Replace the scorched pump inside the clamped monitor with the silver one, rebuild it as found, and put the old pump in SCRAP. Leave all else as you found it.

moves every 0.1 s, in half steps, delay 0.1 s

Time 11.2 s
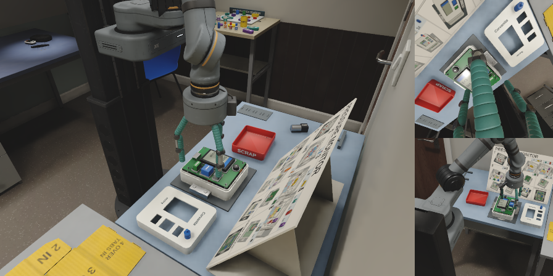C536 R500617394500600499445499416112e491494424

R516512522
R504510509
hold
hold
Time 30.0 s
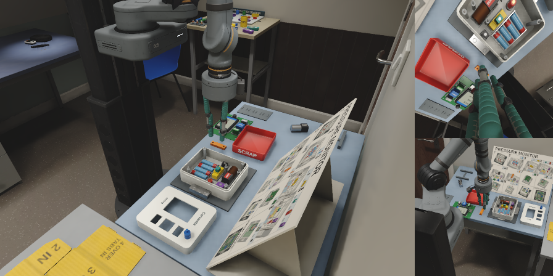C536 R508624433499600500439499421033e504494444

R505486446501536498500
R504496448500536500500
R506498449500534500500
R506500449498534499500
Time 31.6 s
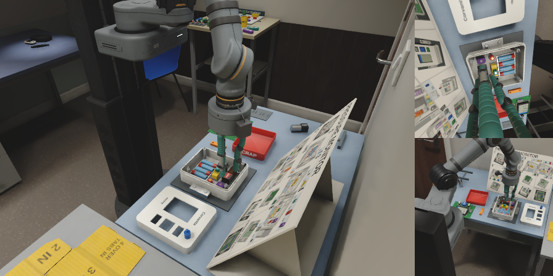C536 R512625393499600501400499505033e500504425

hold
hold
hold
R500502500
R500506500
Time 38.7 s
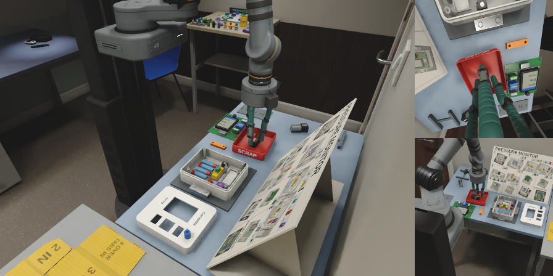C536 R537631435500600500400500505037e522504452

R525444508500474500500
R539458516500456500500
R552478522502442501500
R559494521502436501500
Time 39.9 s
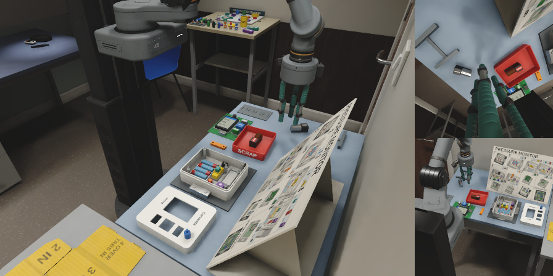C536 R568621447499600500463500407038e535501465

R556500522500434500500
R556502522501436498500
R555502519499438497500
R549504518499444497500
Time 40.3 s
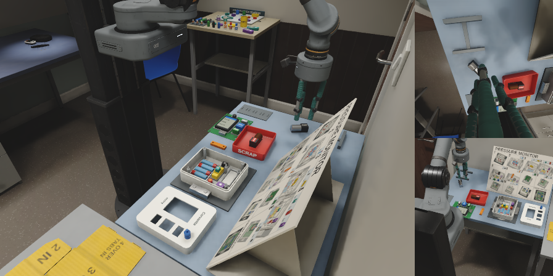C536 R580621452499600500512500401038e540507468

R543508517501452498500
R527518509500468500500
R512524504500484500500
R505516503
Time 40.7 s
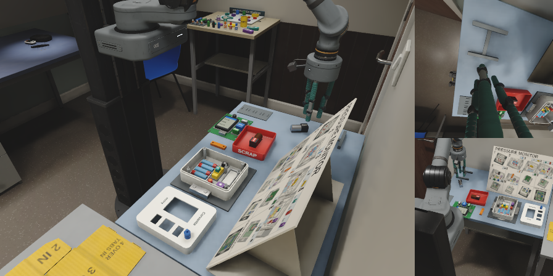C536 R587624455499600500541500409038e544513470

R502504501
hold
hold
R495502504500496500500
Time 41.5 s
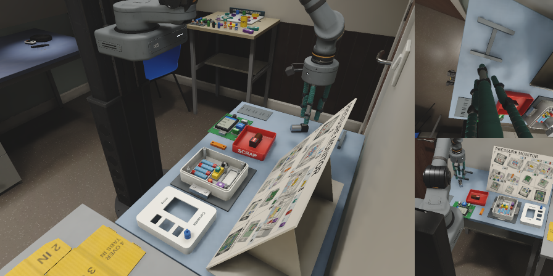C536 R586627457499600500546500411038e545515471

R500528500
R500522500
R500514500
R500508500
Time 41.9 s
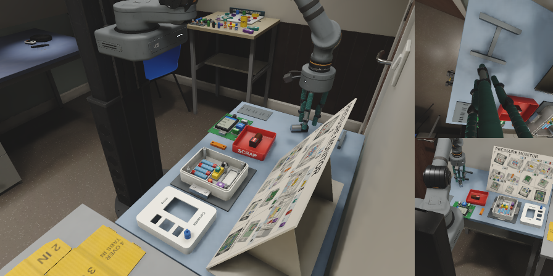C536 R586633457500600501547501412038e546518470

hold
hold
R500500500500500500470
hold
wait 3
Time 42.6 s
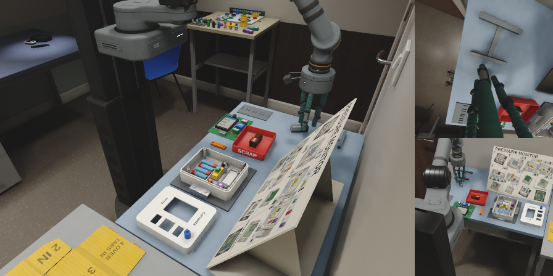C536 R586634457500600501547501412038e546519470

hold
hold
hold
hold
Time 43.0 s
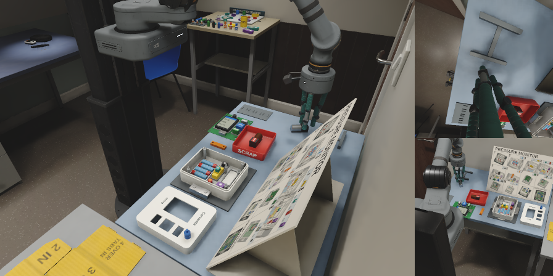C536 R586634457500600501547501412029e546519470

hold
hold
hold
R500486500
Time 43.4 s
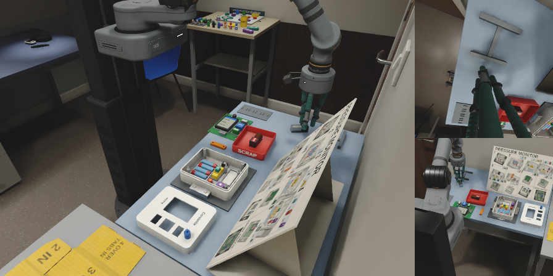C536 R586634457500600501547501412028e546519470

R500472500
R500462500
R500458500
R498456499499500502500
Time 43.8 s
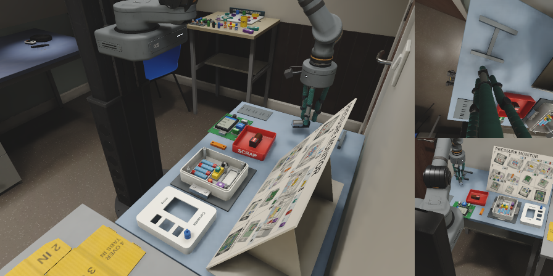C536 R586627457500600501547500412028e545515470

R496456498499502502500
R488456489500510500500e485466503
R472462476500522500500
R453476460500538500500
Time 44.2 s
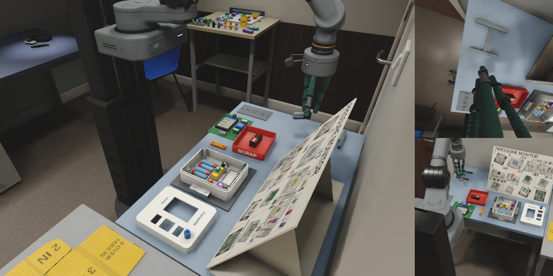C536 R584618455501600500542500409028e542508471

R437492443502552501500
R427500433502560501500
R423502431501562503500
R422500433499562502500
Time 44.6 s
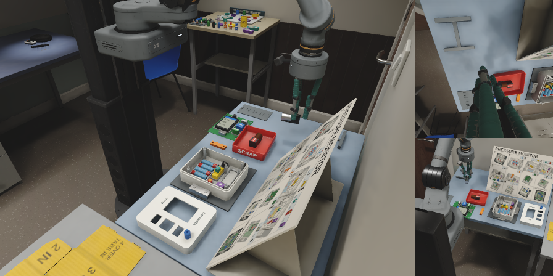C536 R570616443501600501503501400028e535501464

R422498433499562502500
R419500434499562502500
R420500432500564500500
R423500431500564500500
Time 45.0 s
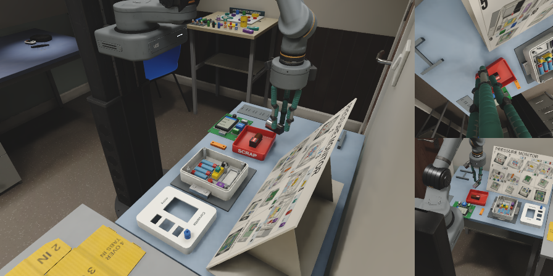C536 R553616429500600500457500410028e526497454

R423500431501562503500
R420500432499562502500
R422500433500562500500
R422498433500562500500
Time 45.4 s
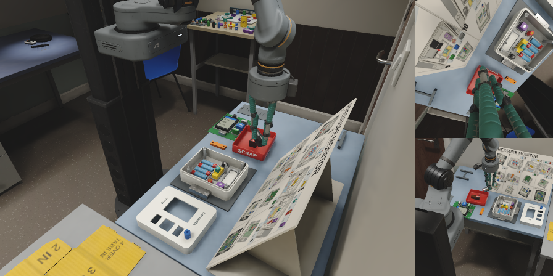C536 R536616414500600500420500440028e516496444

R422500433499562502500
R424500434499562502500
R428502438500558500500
R439514448500548500500
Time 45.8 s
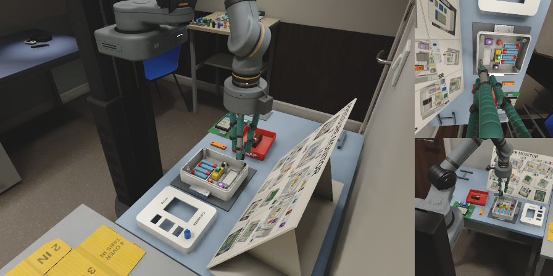C536 R520616399500600500401500483028e505497434

R455528461498534499500
R477532479497518501500
R496528495499506502500
R502516501
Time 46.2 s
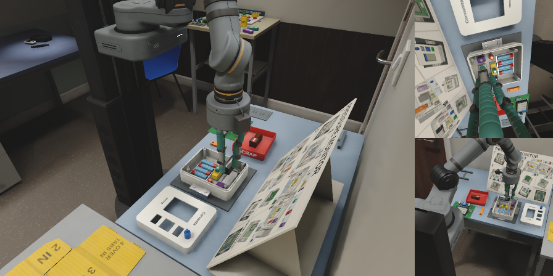C536 R512622392500600500400500505028e499501426

hold
hold
hold
R502504501501504498500
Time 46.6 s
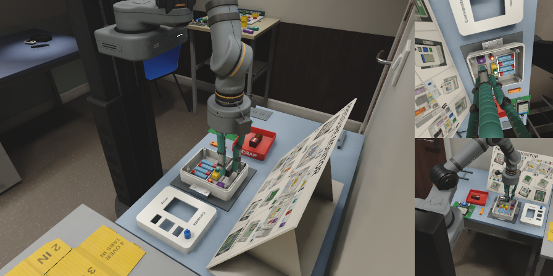C536 R512623392499600500400499505028e500503426

R503508499501506498500
R501508498
R500508500500502500500
R500510500
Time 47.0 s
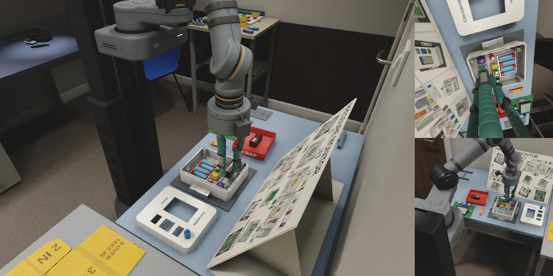C536 R512625392500600501400500508028e500504425

R500510500
R500510500
R500510500
R499510502
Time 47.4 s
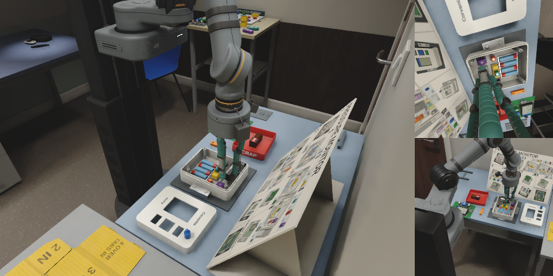C536 R512627392500600500400500508028e500505424

R500510500
R500510500
R500510500
R500510500
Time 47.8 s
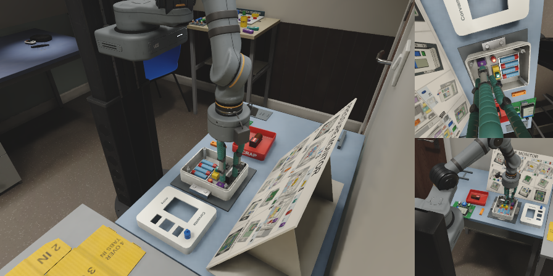C536 R512629392500600501400500508028e500507424

R500510500
R500508500
R500508500
hold
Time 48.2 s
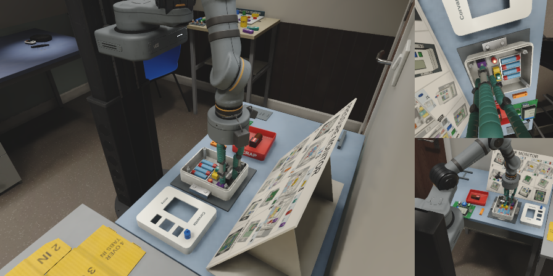C536 R512631392500600501400500508028e500509423

hold
R500500500
hold
hold
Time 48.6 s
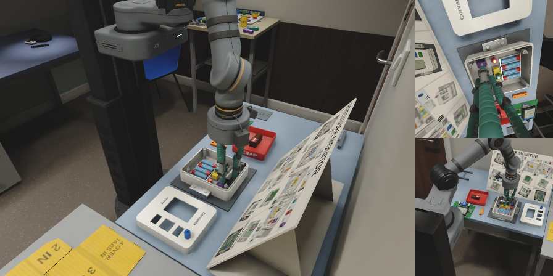C536 R512631392500600501400500508028e500509423

hold
R500500500500500500510
R501500498500500500504
hold
hold
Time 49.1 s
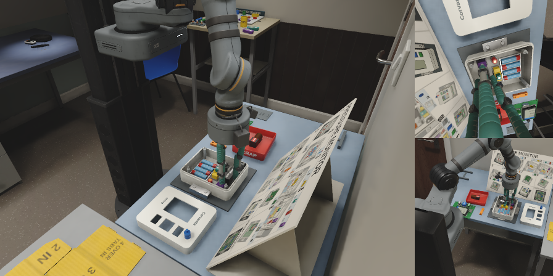C536 R512631392500600500400500508032e500509423

hold
hold
R499490502
R501478503500498500507
R500460509500494500500
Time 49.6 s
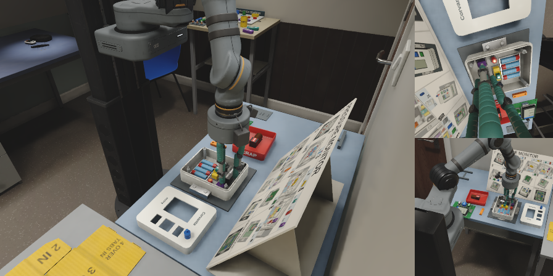C536 R512630392500600500400500508032e500508423

R499450520500488500500
R497460532500478500500
R495480545500468500500
R495494549499464502500
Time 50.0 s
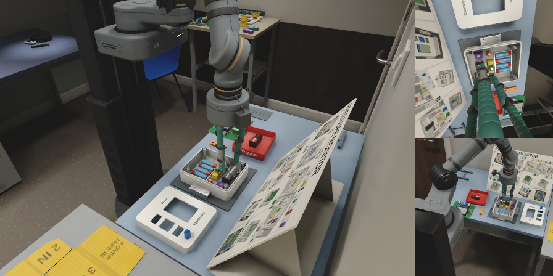C536 R512621398501600500400501495039e499500428

R495500549499464502500
R494500551502464501500
R495500549502466501500
R495500549502466501500
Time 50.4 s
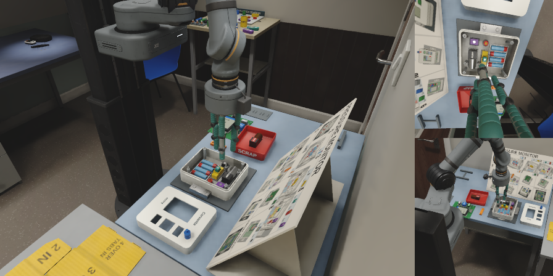C536 R510621409500600500405500468039e500495433

R495500549502464501500
R494500551500464500500
R495500549500466500500
R495500549502466501500
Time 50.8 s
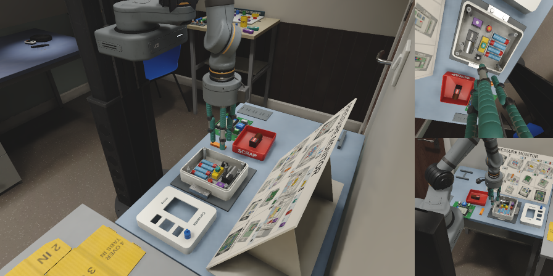C536 R509621420501600500417500444039e501492438

R495502549502466501500
R497508550500464500500
R495514549499466502500
R496530543501472503500
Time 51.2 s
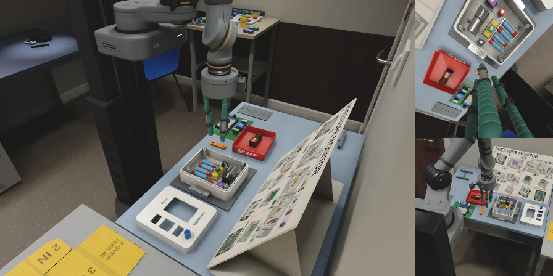C536 R508622430501600500435500424039e502490442

R498544530502480501500
R499542515500488500500
R497530505
R497516501
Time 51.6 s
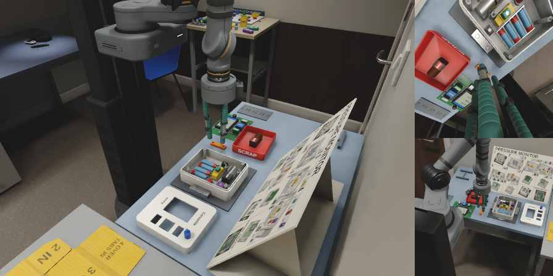C536 R508630436500600500446500416039e506497440

R499504502
hold
hold
R498510499
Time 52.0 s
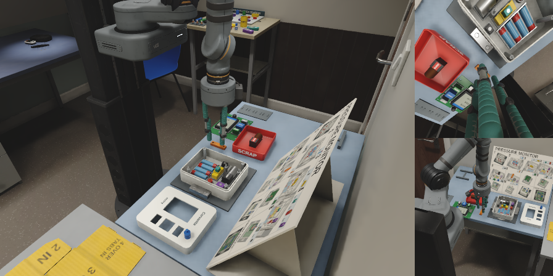C536 R507631436500600500445500416039e506498439

R496522498
R496528498
R498528499
R500524500
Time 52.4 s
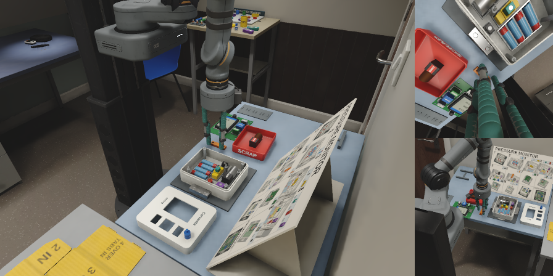C536 R507636436500600500445500416039e506502437

R500516500
R500508500500500500500
hold
hold
R500502500500500500490
